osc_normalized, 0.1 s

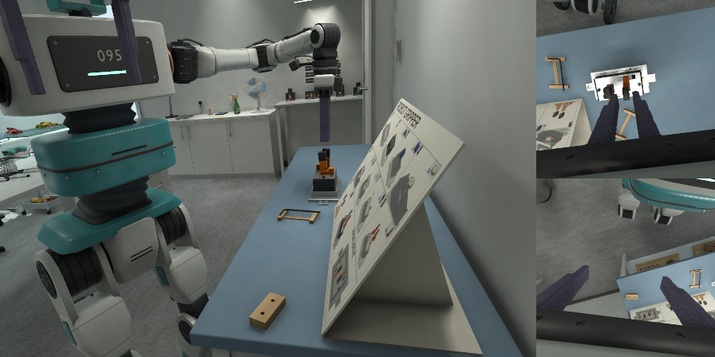R 300 -115 363, 0 0 -100, 0 100 0, 128. L 363 452 160, -4 -3 -100, -42 91 -1, 25. Base. Camera 811 -336 351, -62 72 -32, 78 62 -10

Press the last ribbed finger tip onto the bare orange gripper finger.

[0.000, 0.000, 0.000, 0.000, 0.000, 0.000, -1.00, -0.035, -0.046, 0.104, 0.013, -0.002, 0.001, 0.61, 0.000, 0.000, 0.000]
